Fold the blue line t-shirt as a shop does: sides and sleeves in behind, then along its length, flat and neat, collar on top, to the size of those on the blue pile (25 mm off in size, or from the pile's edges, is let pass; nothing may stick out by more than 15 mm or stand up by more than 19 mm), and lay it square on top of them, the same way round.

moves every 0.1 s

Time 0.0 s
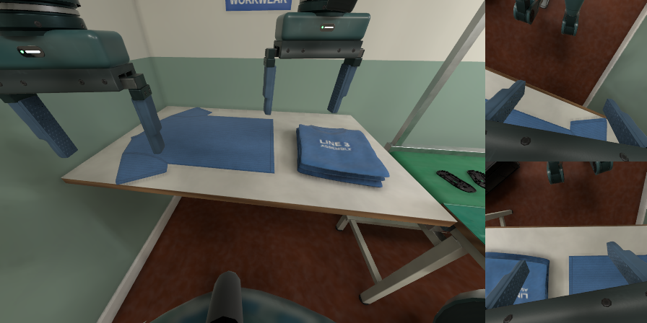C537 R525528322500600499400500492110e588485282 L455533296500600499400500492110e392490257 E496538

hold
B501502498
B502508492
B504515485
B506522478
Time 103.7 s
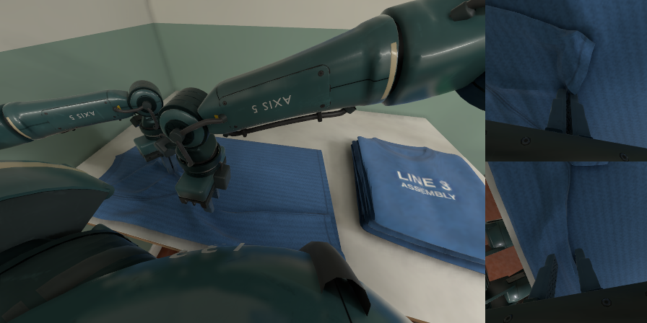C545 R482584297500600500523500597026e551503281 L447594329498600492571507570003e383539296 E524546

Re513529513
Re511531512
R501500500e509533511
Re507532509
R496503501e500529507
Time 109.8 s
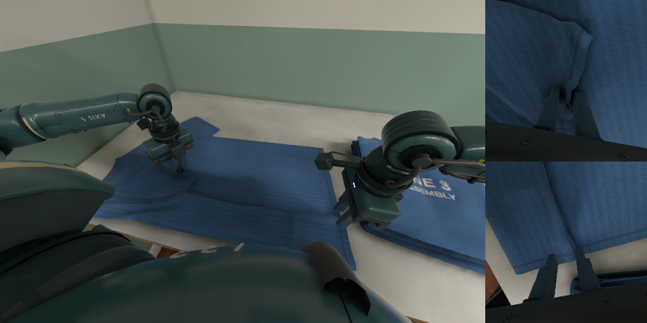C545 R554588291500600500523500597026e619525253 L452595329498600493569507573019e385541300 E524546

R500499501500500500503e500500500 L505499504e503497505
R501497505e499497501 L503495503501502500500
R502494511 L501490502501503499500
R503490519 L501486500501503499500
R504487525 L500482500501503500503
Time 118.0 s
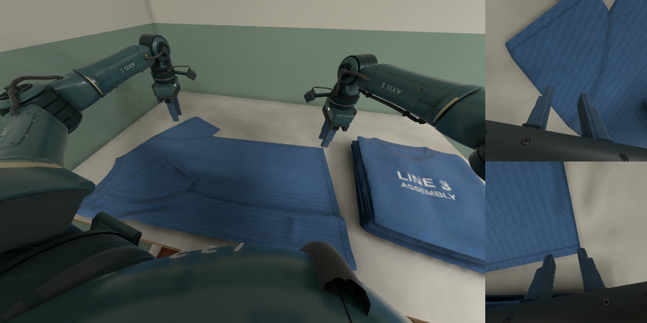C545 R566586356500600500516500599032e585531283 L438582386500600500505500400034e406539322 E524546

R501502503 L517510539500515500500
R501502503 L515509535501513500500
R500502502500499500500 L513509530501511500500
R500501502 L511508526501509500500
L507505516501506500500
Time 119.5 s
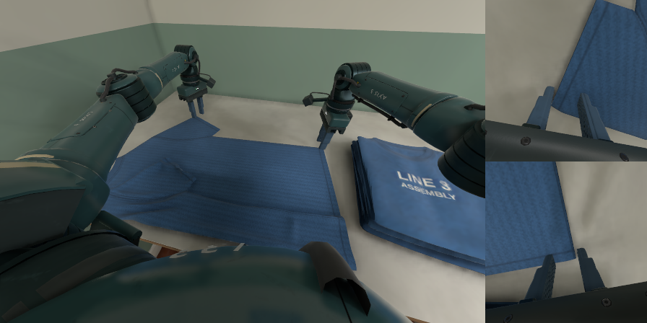C545 R567591358499600498515502599032e579534285 L451591407499600498447498415034e439539334 E524546

R500506501 L503506499499515501500
R500506500499500500500 L501506500500509500500
R501506500 L500505500500503500500
R500506500 L500505500
R500505500 L500506500
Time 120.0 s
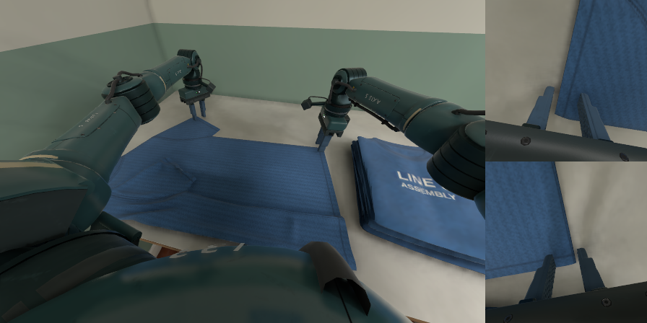C545 R567594359499600497515503599032e577536286 L452594407498600498433497426034e440540334 E524546

R500505500 L500506500
R500505500 L500505500
hold
hold
hold
R500501500 L500501500
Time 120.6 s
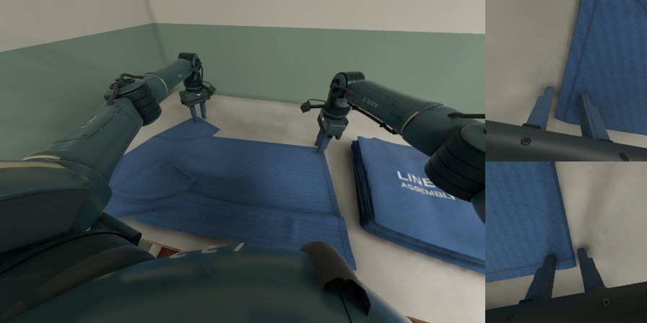C545 R567596359499600497515503599032e577537286 L452596407498600498433497426034e440541334 E524546

R500503500 L500503500
hold
hold
hold
R500502500500500500497 L500502500500500500496
hold
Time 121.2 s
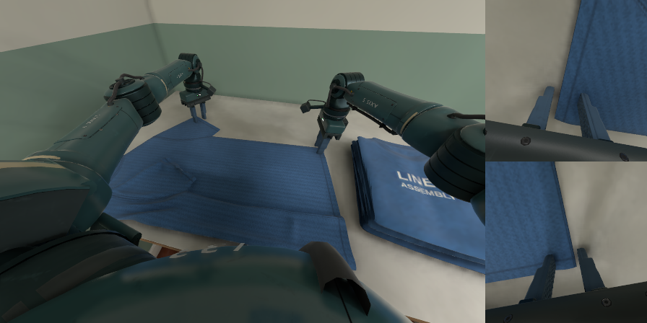C545 R567597359499600497515503599029e577537286 L452597407498600498433497426031e440541334 E524546

L499502500
R500502500
R500502500500500500497 L499502500500500500497
R500502499
hold
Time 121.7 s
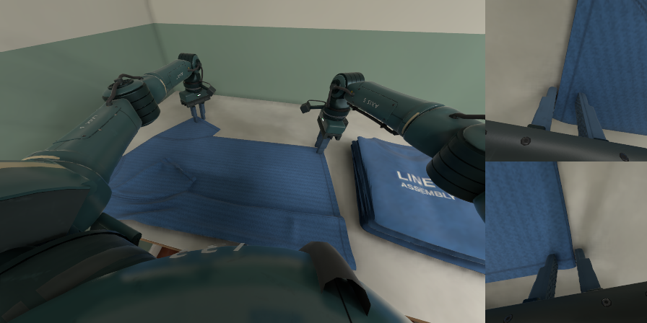C545 R567597358499600497515503599026e578537286 L452597407498600498433497426027e439542334 E524546

hold
L499502500
hold
hold
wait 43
R500502500500500500497 L500502500500500500496
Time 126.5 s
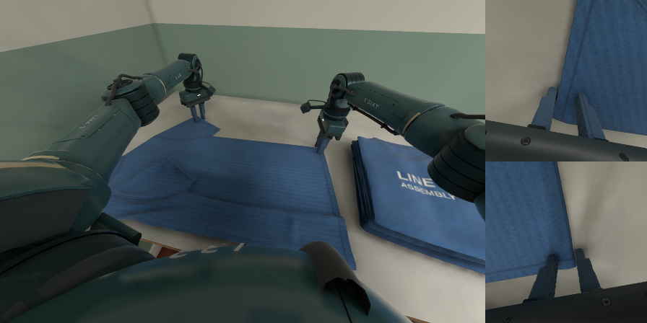C545 R566597358499600497515503599026e578537286 L452597407498600498433497426027e439542334 E524546

L499502499
R500502500
hold
R500502500
R500502500500500500497 L500502500500500500497
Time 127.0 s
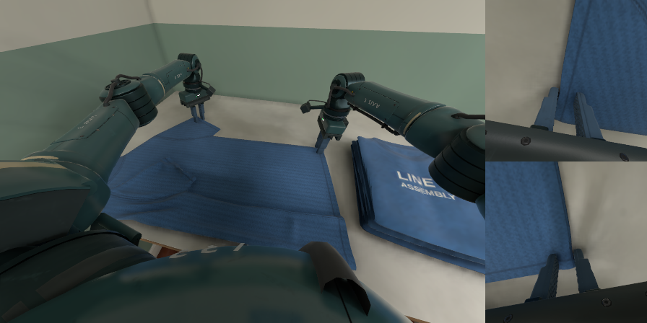C545 R566597358499600497515503599020e579537285 L451597406498600498433497426021e438542334 E524546

L499501500
R500502500
hold
R500502500
R500502500500500500497 L500502500500500500497
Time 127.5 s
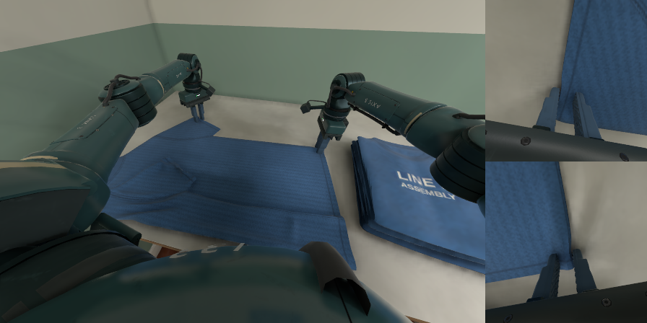C545 R566597358499600497515503599017e579537285 L451597406498600498433497426018e438542334 E524546

hold
R500502499 L499501500
R500502499500500500497 L499501500500500500497
hold
R500502500 L500502500
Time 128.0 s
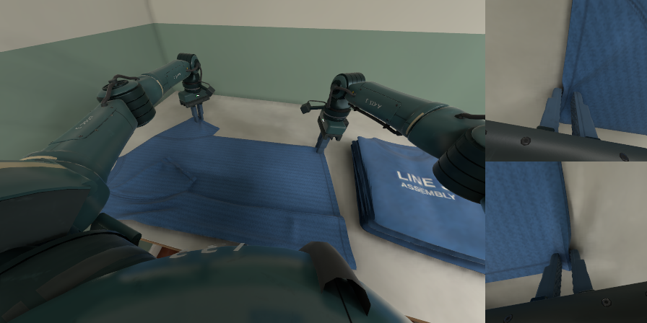C545 R566597357499600497515503599014e580537285 L451597406498600498433497426015e437542334 E524546

R500502500500500500497 L500501500500500500497
L499501500500500500497
R500502499
hold
hold
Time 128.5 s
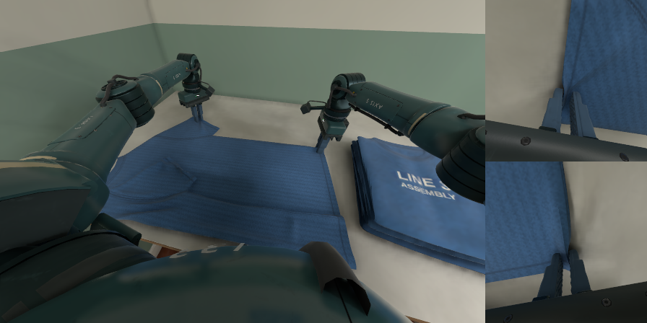C545 R566597357499600497515503599011e580537285 L451597406498600498433497426012e436542334 E524546

hold
R500502500500500500494 L500501500500500500494
R500502500500500500494 L500501500500500500494
hold
hold
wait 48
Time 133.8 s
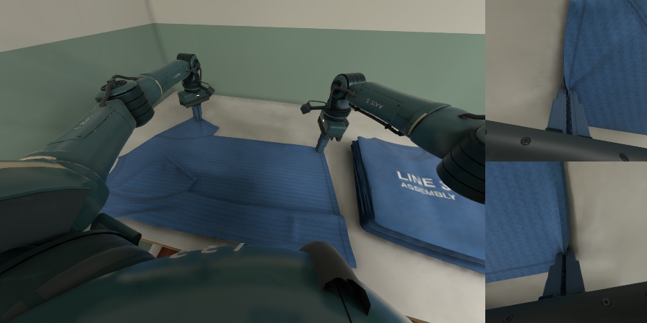C545 R566597357499600497515503599003e581537285 L451597406498600498433497426003e436542334 E524546

R500499500 L500496498501500502500
R500496498 L499490495502499504500
R499493496 L498486493502499504500
R499491496 L498485492502499505500
R499491495 L498485490503499506500
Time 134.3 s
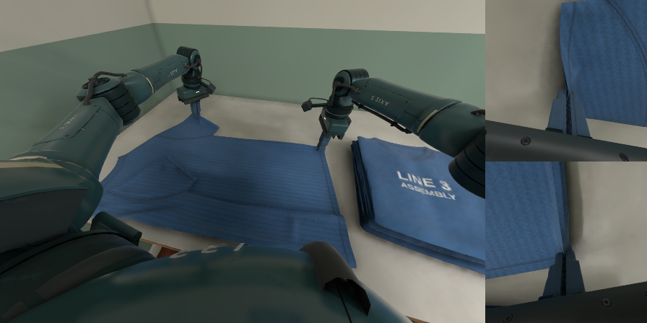C545 R566594355499600497515503599003e583535284 L450591402490599502434495425003e429540332 E524546

R499492494 L498484488503498507500
R499492493 L497482486504497507500
R499492493 L497482485504497507500
R499491493 L497482483503497507500
R499491492 L497481482503497507500
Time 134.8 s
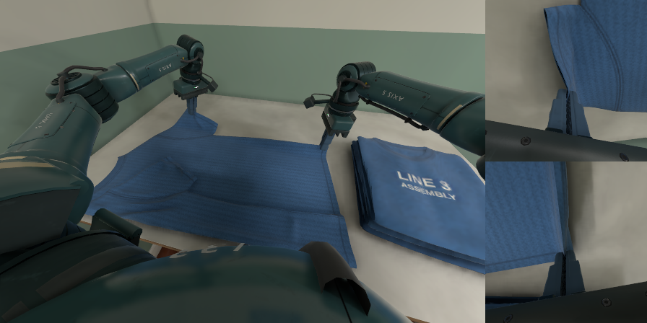C545 R566589352499600497515503599003e588532281 L449581394477597508439492421003e420537329 E524546

R498492492 L497481481503497507500
R498492492 L496481482503496507500
R499492492 L496482482503495507500
R499492492 L497481482503494506500e492489495
R499492492 L497481482503493505500e494485496
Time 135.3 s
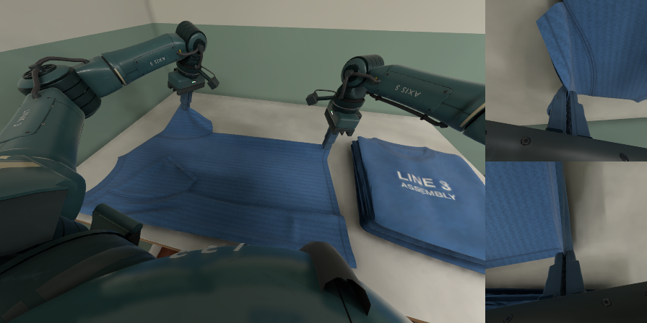C545 R565585348499600497515503599003e592529279 L447572385466593511446490416003e414533326 E524546

R498492492 L497481482503493505500e494484495
R499493492 L497482482503494505500e494486495
R499493492 L497482481503494505500e495484495
R499493491 L497483481503493506500e496481494
R499494491 L497484481503493505500e498479494
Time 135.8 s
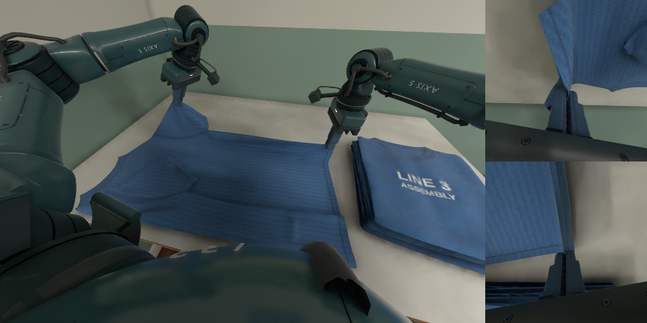C545 R564581343499600497515503599003e596527276 L445562374454588512459491409003e411524323 E524546

R498494492501500500500 L498484482503493503500e496479492
R498494492503500500500 L497485482503493502500e496478491
R498495492504500499500 L497485482503492502500e496478490
R499495493503500499500 L497485483503492501500e496480490
R499495493503500500500 L497486483503493501500e496482490
